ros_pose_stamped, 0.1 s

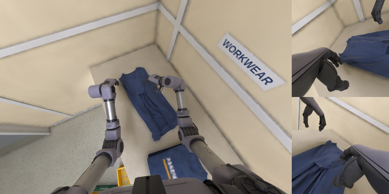R 569 -79 122, 3 19 -98, 81 57 13, 52, tips 15 14 124, 23 80 126, 5 81 126, -14 81 122, -35 81 110. L 574 191 122, 5 -1 -100, -96 27 -5, 53, tips 15 -13 124, 24 -80 125, 5 -81 125, -14 -81 122, -35 -81 109. Base. Camera 215 -6 802, 36 -4 -93, -11 -99 0
right_pose: {position: {x: 0.5685, y: -0.0795, z: 0.1222}, orientation: {x: -0.456, y: -0.885, z: -0.091, w: 0.031}}
right_gripper: {position: 0.0516}
right_thumb: {thumb_x: 0.0153, thumb_y: 0.0136, thumb_z: 0.1244}
right_index: {index_x: 0.0235, index_y: 0.0798, index_z: 0.1256}
right_middle: {middle_x: 0.0050, middle_y: 0.0807, middle_z: 0.1255}
right_ring: {ring_x: -0.0138, ring_y: 0.0807, ring_z: 0.1220}
right_little: {little_x: -0.0352, little_y: 0.0810, little_z: 0.1096}
left_pose: {position: {x: 0.5735, y: 0.1910, z: 0.1223}, orientation: {x: -0.603, y: 0.798, z: -0.021, w: 0.016}}
left_gripper: {position: 0.0528}
left_thumb: {thumb_x: 0.0154, thumb_y: -0.0127, thumb_z: 0.1245}
left_index: {index_x: 0.0235, index_y: -0.0804, index_z: 0.1253}
left_middle: {middle_x: 0.0050, middle_y: -0.0807, middle_z: 0.1253}
left_ring: {ring_x: -0.0138, ring_y: -0.0808, ring_z: 0.1216}
left_little: {little_x: -0.0353, little_y: -0.0813, little_z: 0.1094}
base: {forward: 0.0000, left: 0.0000, turn_left: 0.000}

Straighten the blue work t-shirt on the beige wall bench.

right_pose: {position: {x: 0.5699, y: -0.0806, z: 0.1229}, orientation: {x: -0.456, y: -0.885, z: -0.092, w: 0.031}}
right_gripper: {position: 0.0518}
right_thumb: {thumb_x: 0.0154, thumb_y: 0.0135, thumb_z: 0.1244}
right_index: {index_x: 0.0236, index_y: 0.0797, index_z: 0.1256}
right_middle: {middle_x: 0.0050, middle_y: 0.0808, middle_z: 0.1256}
right_ring: {ring_x: -0.0139, ring_y: 0.0809, ring_z: 0.1220}
right_little: {little_x: -0.0354, little_y: 0.0809, little_z: 0.1096}
left_pose: {position: {x: 0.5750, y: 0.1901, z: 0.1229}, orientation: {x: -0.603, y: 0.798, z: -0.021, w: 0.016}}
left_gripper: {position: 0.0524}
left_thumb: {thumb_x: 0.0153, thumb_y: -0.0130, thumb_z: 0.1245}
left_index: {index_x: 0.0236, index_y: -0.0802, index_z: 0.1253}
left_middle: {middle_x: 0.0050, middle_y: -0.0810, middle_z: 0.1252}
left_ring: {ring_x: -0.0139, ring_y: -0.0810, ring_z: 0.1216}
left_little: {little_x: -0.0354, little_y: -0.0812, little_z: 0.1094}
base: {forward: 0.0253, left: -0.0367, turn_left: 0.053}
